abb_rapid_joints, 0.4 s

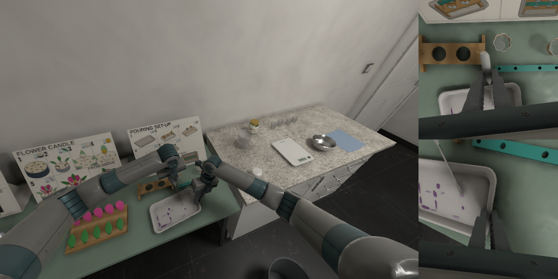R joints 38 16 -59 89 57 -86 33, 524 17 871, -13 32 -94, 36 -87 -34, 9. L joints 52 27 -69 101 43 -96 87, 611 133 949, 23 9 -97, 38 -92 0, 15. Torso joints 900. Base. Head -6 41. Camera 140 -8 1633, 75 -8 -66, -10 -100 0
T_ROB_R: MoveAbsJ [38.5,16.0,-58.8,89.1,57.1,-86.0,33.5], vmax, fine, tool0;
T_ROB_R: g_MoveTo 8.6;
T_ROB_L: MoveAbsJ [51.5,26.8,-69.2,101.4,42.6,-96.4,86.9], vmax, fine, tool0;
T_ROB_L: g_MoveTo 15.2;
Set_torso [900.4];
Set_base [0.0,0.0,0.0];
Set_head [-5.7,41.2];

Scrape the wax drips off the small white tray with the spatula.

T_ROB_R: g_MoveTo 0.0;
T_ROB_L: MoveAbsJ [51.6,29.3,-69.8,104.9,43.0,-95.4,82.9], vmax, fine, tool0;
T_ROB_L: g_MoveTo 0.0;
Set_base [-0.2,-0.1,0.0];
